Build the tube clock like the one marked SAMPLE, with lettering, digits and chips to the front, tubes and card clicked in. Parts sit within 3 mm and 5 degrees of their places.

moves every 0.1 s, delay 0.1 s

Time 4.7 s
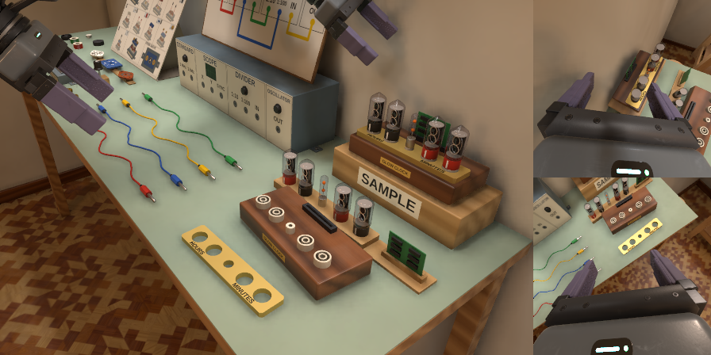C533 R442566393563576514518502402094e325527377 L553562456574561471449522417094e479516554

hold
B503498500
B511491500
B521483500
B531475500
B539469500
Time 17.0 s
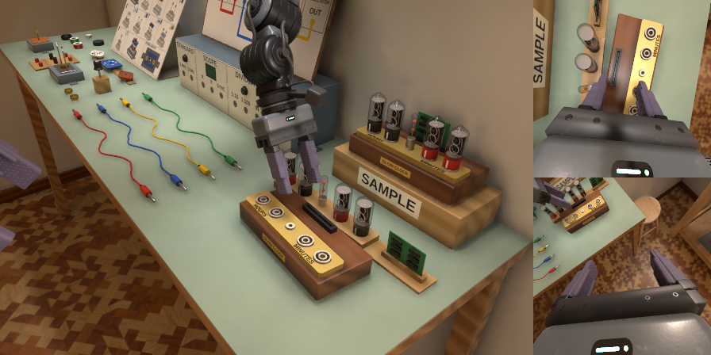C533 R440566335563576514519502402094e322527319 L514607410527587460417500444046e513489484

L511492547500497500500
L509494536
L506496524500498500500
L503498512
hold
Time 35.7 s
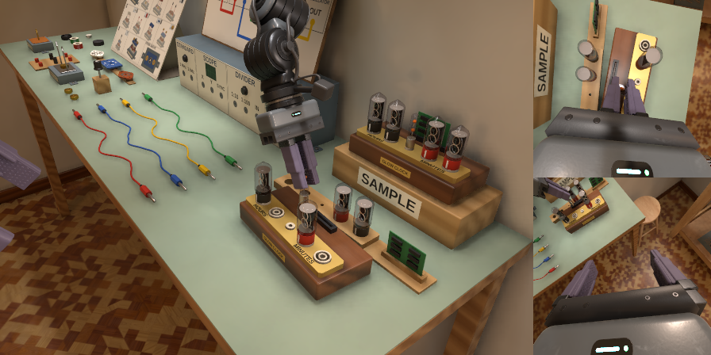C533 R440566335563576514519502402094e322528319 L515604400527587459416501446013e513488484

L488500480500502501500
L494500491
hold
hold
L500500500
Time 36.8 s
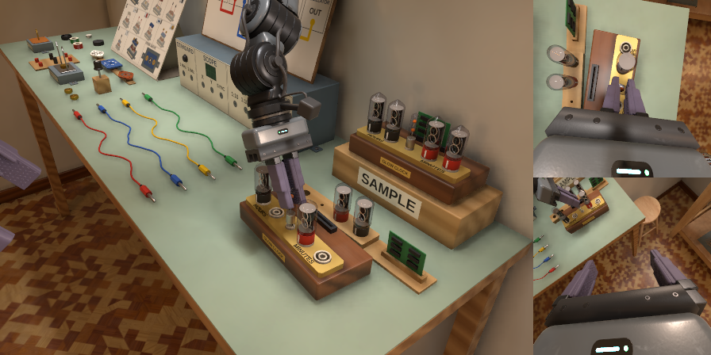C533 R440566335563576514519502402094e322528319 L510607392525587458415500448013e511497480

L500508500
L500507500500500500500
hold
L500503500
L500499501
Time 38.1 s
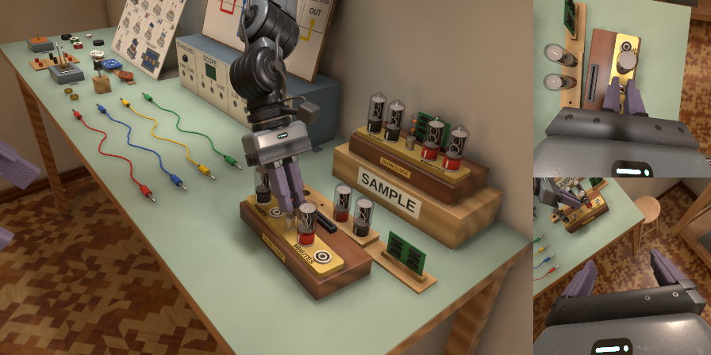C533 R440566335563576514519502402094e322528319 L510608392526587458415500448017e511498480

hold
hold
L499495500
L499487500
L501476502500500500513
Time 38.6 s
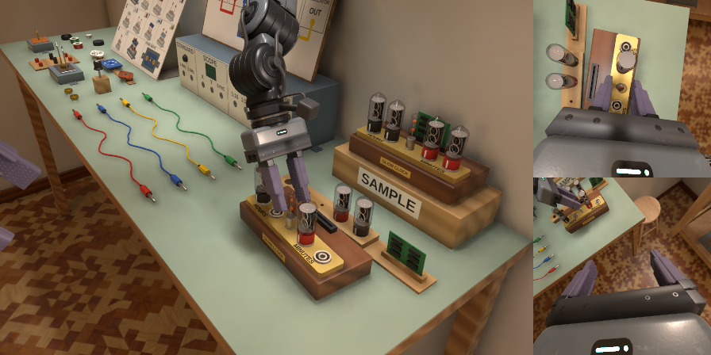C533 R440566335563576514519502402094e322528319 L509606393525587458415500448034e511497480

L502466503
L512473504500499500500
L530494506500497500500
L541509507500497500500
L544513508500497500500
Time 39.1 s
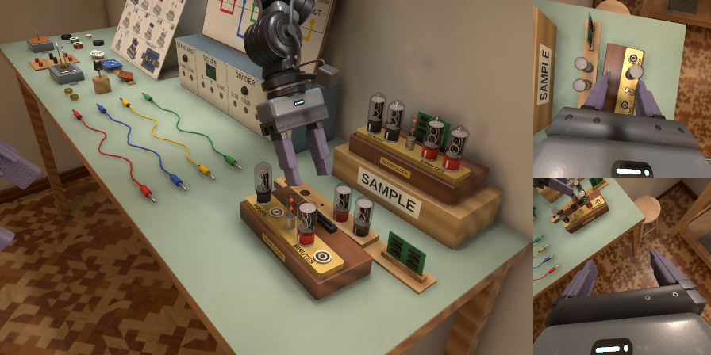C533 R440566335563576514519502402094e322528319 L519597395527587459416500446047e515486483

L543512507500497500500
L540512507500497500500
L532511506500497500500
L523507505
L514504502500499500500
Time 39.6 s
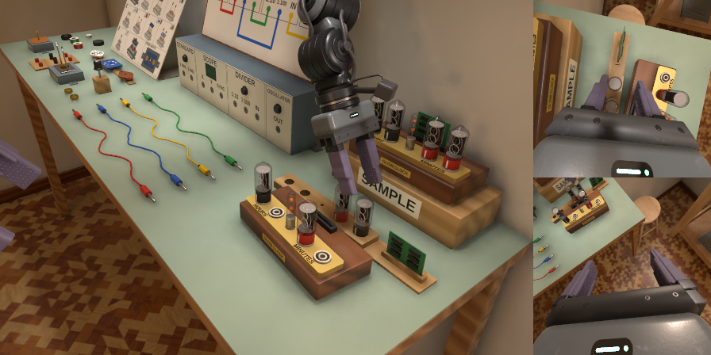C533 R440566335563576514519502402094e322528319 L539603399529587460419500441047e515488481

hold
hold
hold
L500500501
L500504500
L499512500
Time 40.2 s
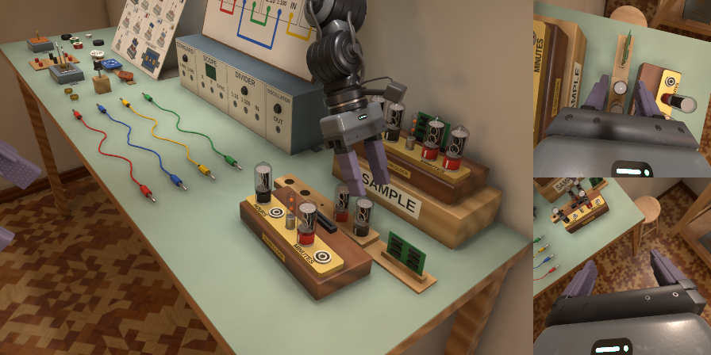C533 R440566335563576514519502402094e322528319 L542604399529587460419500441047e515488481

L499519500
L499523500
L500522500
L500518500
L500512500
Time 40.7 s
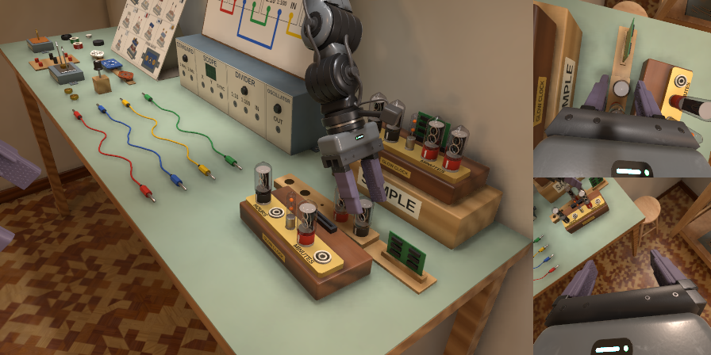C533 R440566335563576514519502402094e322528319 L541614399529587460419500441047e513496478

L500505500
hold
hold
L500500500500500500460
L500500500500500500460
L500500500500500500460
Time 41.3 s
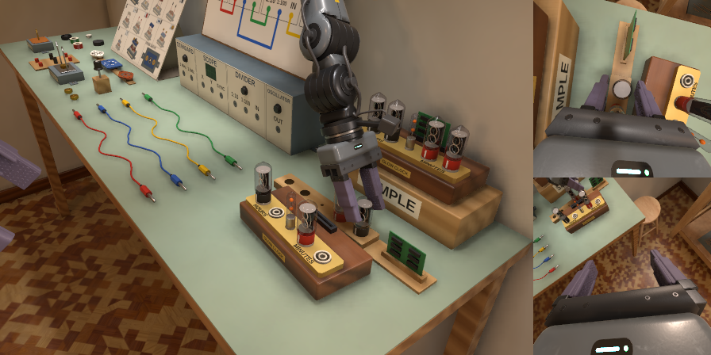C533 R440566335563576514519502402094e322528319 L541617399529587460419500441047e512499477

hold
L500500500500500500462
hold
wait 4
L500490500
L499478499
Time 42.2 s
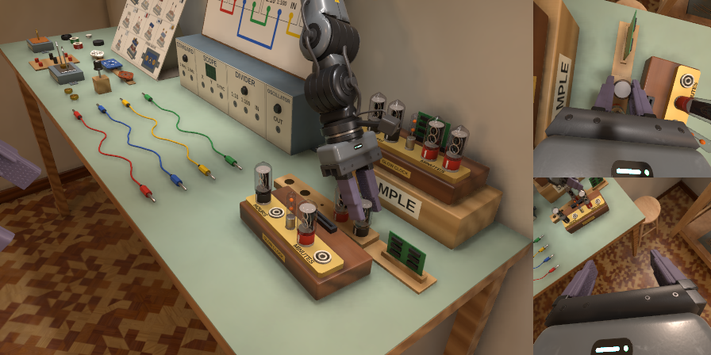C533 R440566335563576514519502402094e322528319 L541617399529587460419500441029e512499477

L495468496
L486465492
L471477495500501500500
L459493502500503500500
L454500515499504500500
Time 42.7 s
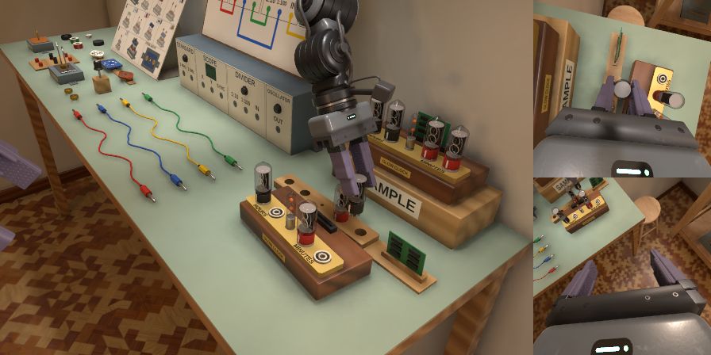C533 R440566335563576514519502402094e322528319 L535602397529587460419500441029e515489481

L456501523499505500500
L457501517500504500500
L458501504500503500500
L467501495
L479501492
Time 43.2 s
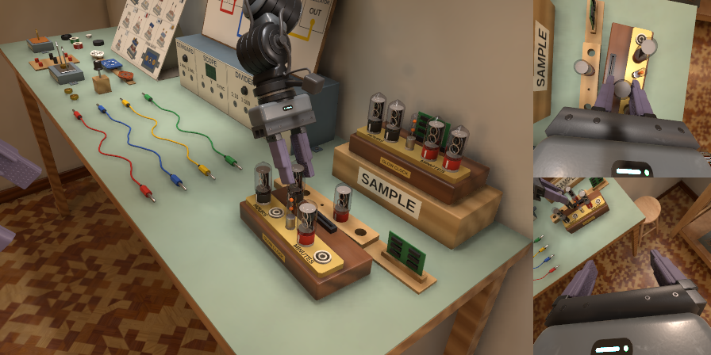C533 R440566335563576514519502402094e322528319 L510602404526587458415500447029e513487485

L490500494
hold
hold
hold
L500505500
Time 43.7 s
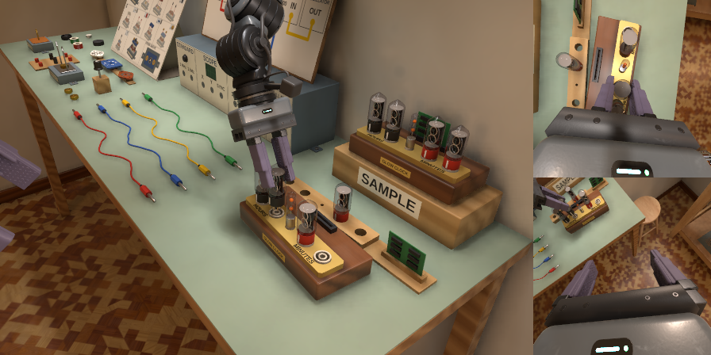C533 R440566335563576514519502402094e322528319 L504603402526587458415500448029e512491485

L500510500e500506496
L500511500
L501510499
L501510500
L501508499
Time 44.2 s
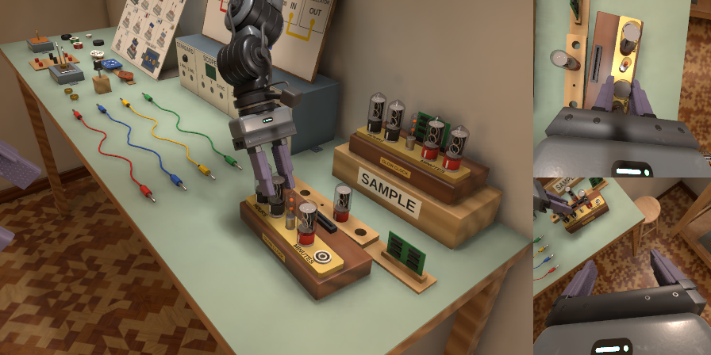C533 R440566335563576514519502402094e322528319 L504607402526587458415500448029e511494483

hold
hold
L501503500
L500499500
L500498500
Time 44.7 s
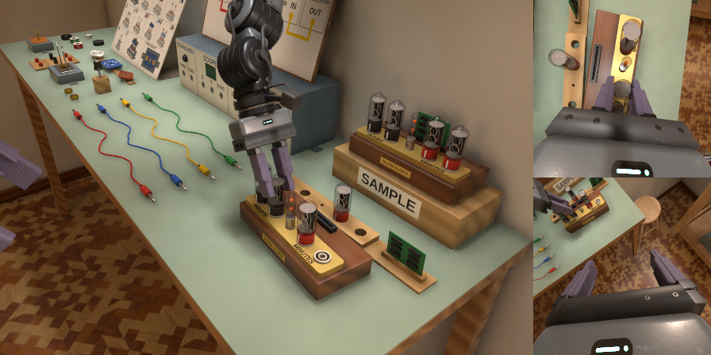C533 R440566335563576514519502402094e322528319 L504607402526587458415500448029e511494483

hold
hold
L501498500500500500518
hold
hold
hold
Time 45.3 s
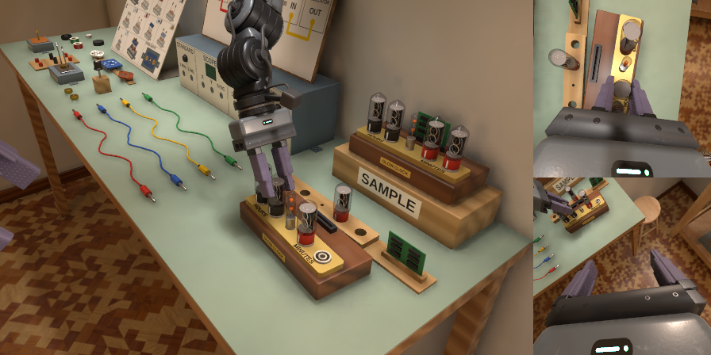C533 R440566335563576514519502402094e322528319 L504607401526587457415500448036e511494483

hold
L499501501
L499496501
L499486501
L501475502
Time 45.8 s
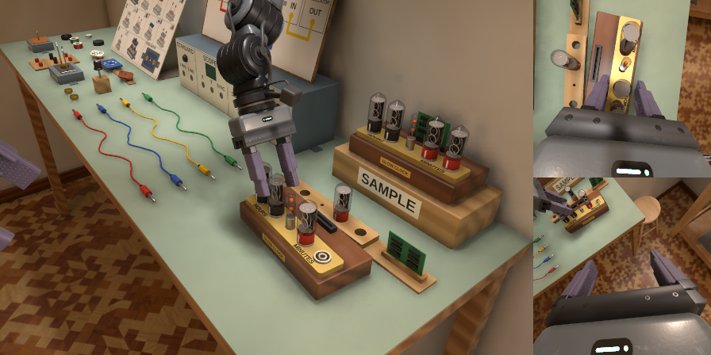C533 R440566335563576514519502402094e322528319 L504605402526587458415500448047e511493484

L501465503
L510468505
L527484507500498500500
L538502509500496500500
L541515509500496500500
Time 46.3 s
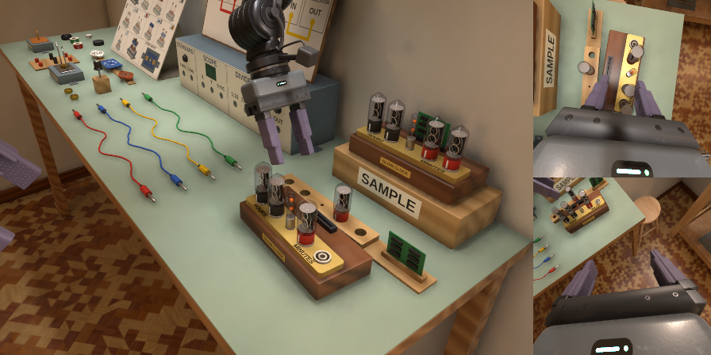C533 R440566335563576514519502402094e322528319 L512592405527587458416500446047e515478486

L540521509500497500500
L538521508499497499500
L531518507499497499500
L522513505500498500500
L513507502
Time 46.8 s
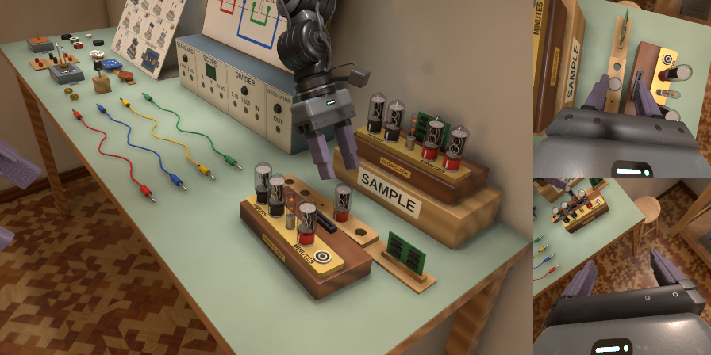C533 R440566335563576514519502402094e322528319 L532603409530586459419500441047e515481485

L506502501
hold
hold
hold
L499509500
L500517500
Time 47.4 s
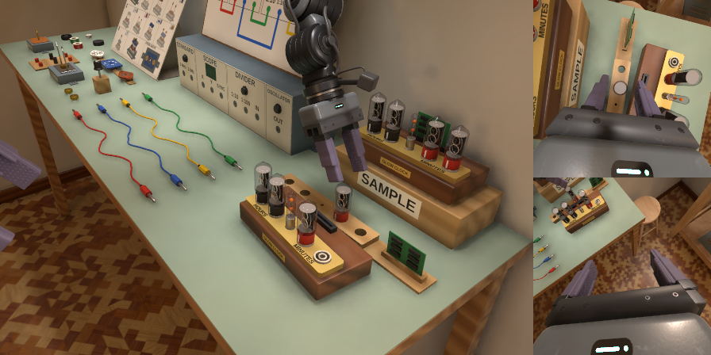C533 R440566335563576514519502402094e322528319 L534604409530586459419500441047e515482484

L499522500
L500522500
L500520500
L500516500
L500509500
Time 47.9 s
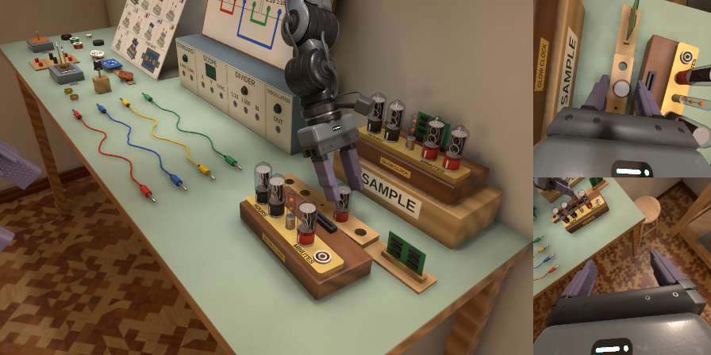C533 R440566335563576514519502402094e322528319 L534615409530586459419500441047e513492482

hold
hold
L500500500500500500460
L500500500500500500460
L500500500500500500460
hold
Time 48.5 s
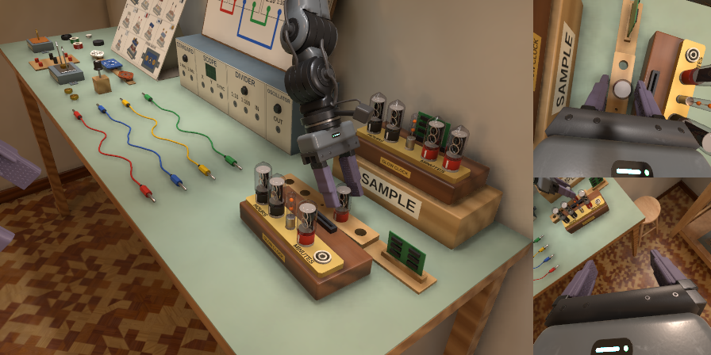C533 R440566335563576514519502402094e322528319 L534617409530586459419500441042e512494482

L500500500500500500465
hold
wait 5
L500489500
L500478499
L502470491500501500500
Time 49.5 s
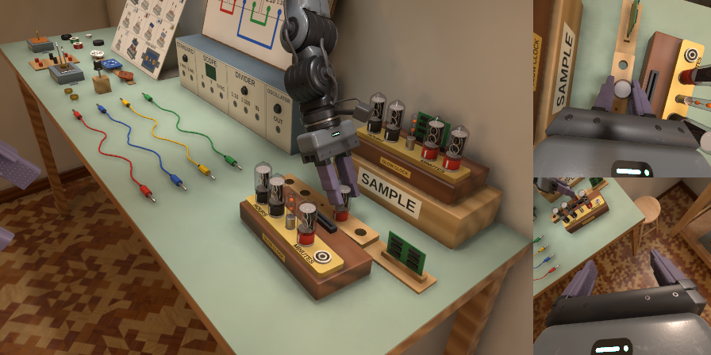C533 R440566335563576514519502402094e322528319 L534615409530586459419500441029e513492482

L501468479500502500500
L501477465500503500500
L501490454500504500500
L496498450500504500500
L490500452500504500500
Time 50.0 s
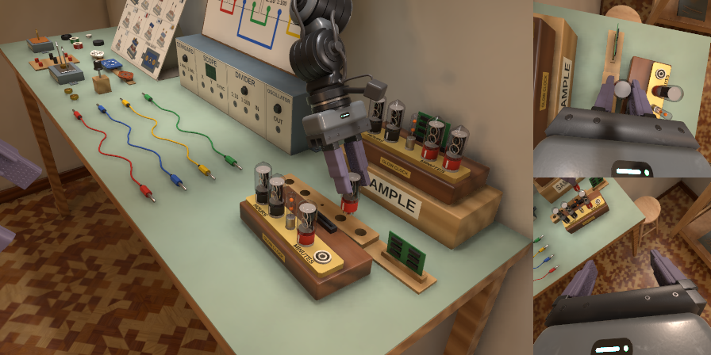C533 R440566335563576514519502402094e322528319 L535603395528586458417500444029e515489480

L480501460
L472500469500501500500
L473500480
L481500488
L490500494
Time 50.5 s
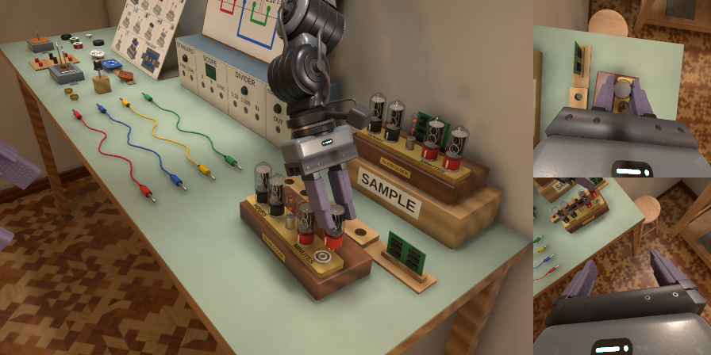C533 R440566335563576514519502402094e322528319 L524603375526586457415500448029e514502471

hold
hold
hold
L500505501
L500510501
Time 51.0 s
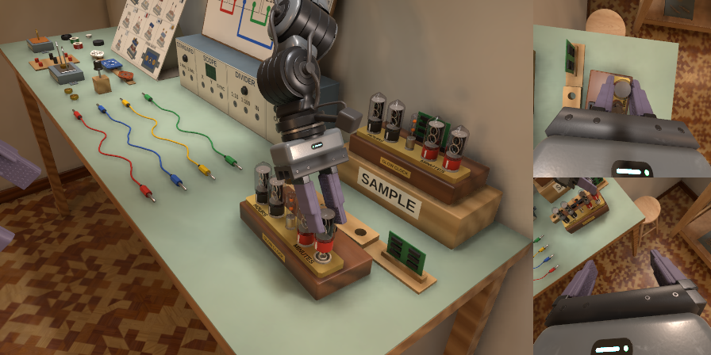C533 R440566335563576514519502402094e322528319 L521603374526586457415500448029e513503471

L500511500
L501510500
L501509500
L501508500
hold
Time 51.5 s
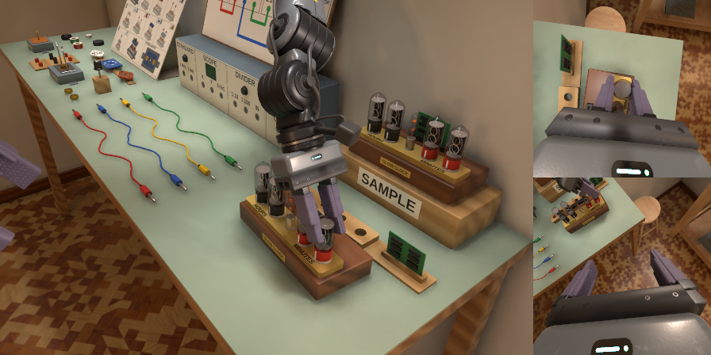C533 R440566335563576514519502402094e322527319 L521607374526586457415500448029e512506469

L501507500
L500503501
L500499501
hold
L500498501
hold
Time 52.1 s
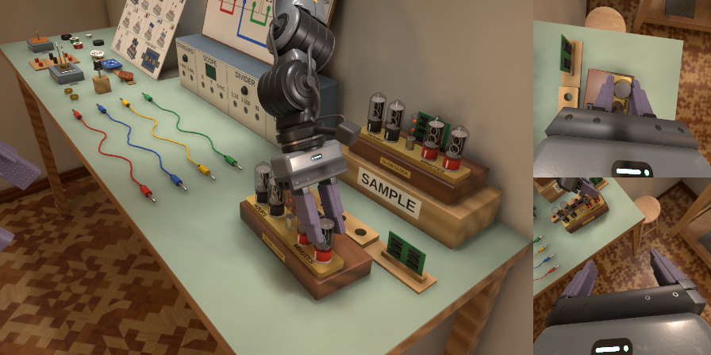C533 R440566335563576514519502402094e322528319 L521607374526586457415500448029e512506470

hold
L500498501500500500518
hold
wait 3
L500500500
L500495500
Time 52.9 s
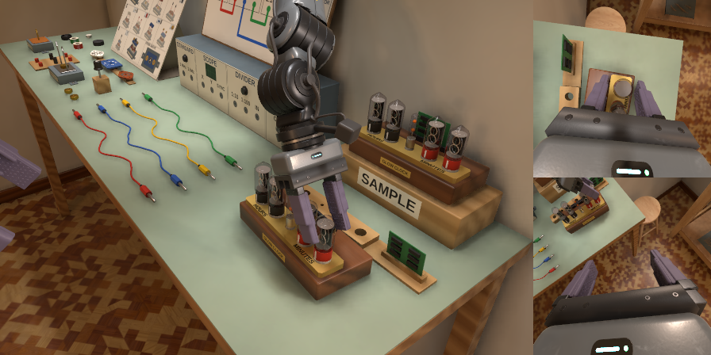C533 R440566335563576514519502402094e322528319 L521607374526586457415500448047e512505470

L499484501
L502471502
L504461503
L516469504500499500483
L533494505500498500500
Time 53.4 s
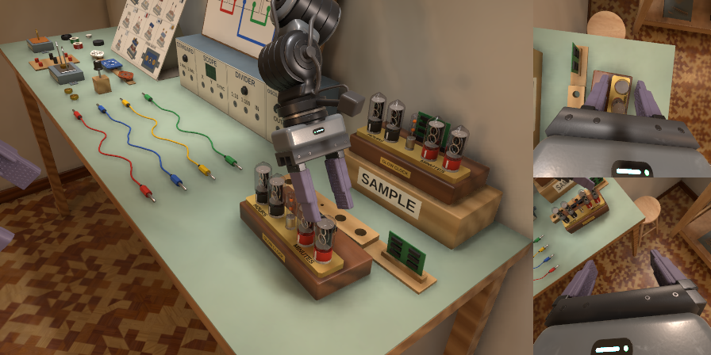C533 R440566335563576514519502402094e322528319 L522595375526586457415500448047e515498473

L543515506500497500500
L544524506500496500500
L543525504500497500500
L542525504500497500500
L535522504500497499500
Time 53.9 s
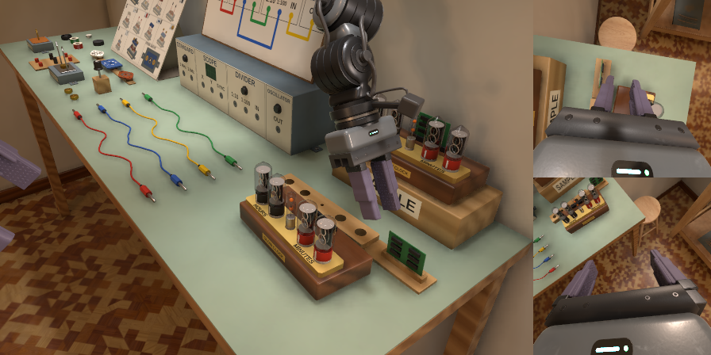C533 R440566335563576514519502402094e322528319 L544601378528586458418500443030e516499471

L525516504500498499500
L515509503
hold
L501501500
hold
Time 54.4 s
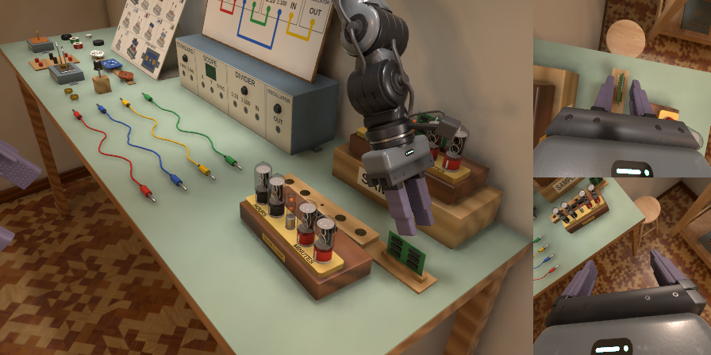C533 R440566335563576514519502402094e322528319 L556608380530586459419500441030e515503466

hold
L501506499
L501513498
L500517498
L501518499
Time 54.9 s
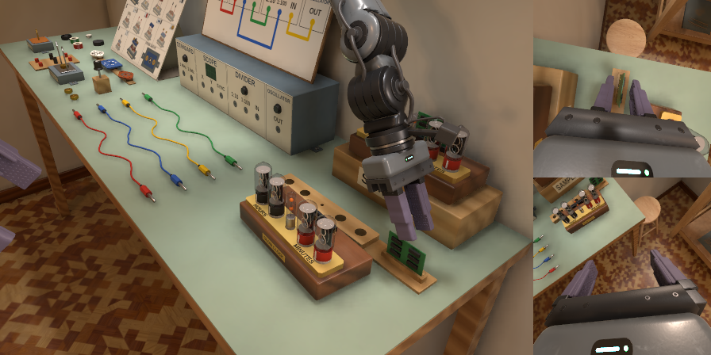C533 R440566335563576514519502402094e322528319 L556611379530586459419500441030e514505465

L500516500
L500512500
L500507500
hold
L500500500
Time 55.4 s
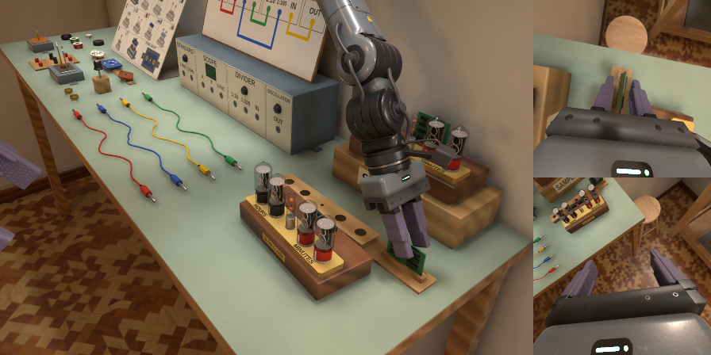C533 R440566335563576514519502402094e322528319 L556619379530586459419500441030e512510461

L500500501500500500470
hold
L500500500
hold
hold
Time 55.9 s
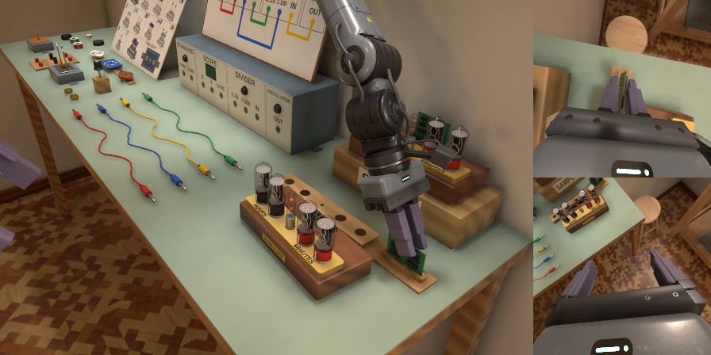C533 R440566335563576514519502402094e322528319 L556619379530586459419500441010e512510461

hold
hold
hold
L500490500
L499480501
L493471505
